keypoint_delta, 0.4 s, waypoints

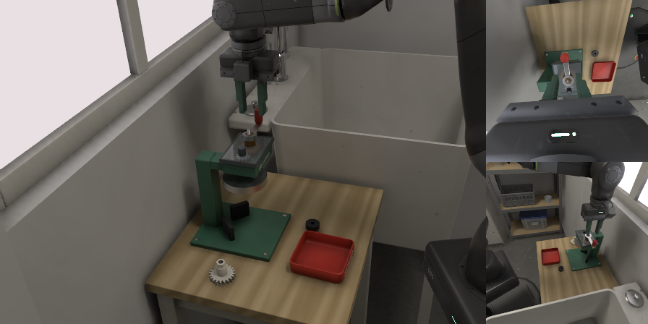R -13 480 986, 0 100 0, 93 0 -36, 32. Camera 761, -4 53 85, 100 7 0

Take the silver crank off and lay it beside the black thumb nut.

R504547512492500477493499480
